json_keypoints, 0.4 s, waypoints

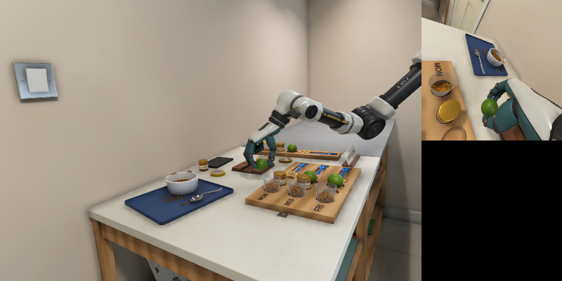R 551 -499 66, 1 -1 -100, 84 -54 1, 35, tips 15 22 124, 24 71 125, 7 72 125, -10 41 57, -22 41 52. Base. Camera 1140 135 316, -52 -83 -18, -84 54 -7
{"arm": {"points": [550.2, -498.0, 186.5, 528.3, -484.3, 66.1, 574.3, -513.6, 66.8], "thumb": [15.1, 21.9, 124.3], "index": [24.2, 71.1, 124.8], "middle": [6.7, 71.8, 124.7], "ring": [-9.8, 40.9, 57.2], "little": [-21.6, 40.5, 52.5]}, "base": [0.0, 0.0, 0.000]}

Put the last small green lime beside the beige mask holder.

{"arm": {"points": [507.0, -437.6, 175.9, 491.8, -424.3, 55.9, 522.7, -450.1, 55.9], "thumb": [16.2, 36.1, 121.1], "index": [22.6, 64.1, 123.5], "middle": [6.5, 66.6, 123.9], "ring": [-9.9, 41.1, 56.6], "little": [-21.3, 40.7, 52.2]}, "base": [0.3, 0.0, 0.000]}
